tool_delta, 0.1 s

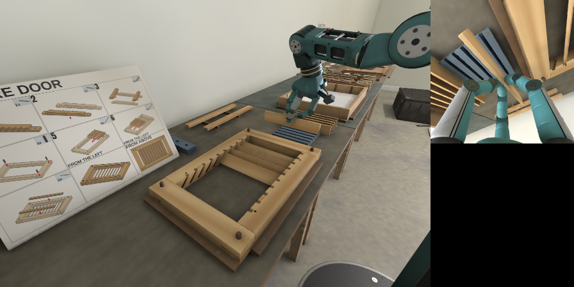R 259 277 678, -25 96 14, -95 -27 16, 2, tips 0 -7 150, 12 7 153, -6 3 150. Base. Camera 357, -1 48 88, 100 2 0

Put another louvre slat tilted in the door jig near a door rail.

R532524500488517505498t500510494i479488487m515491490 B500500500
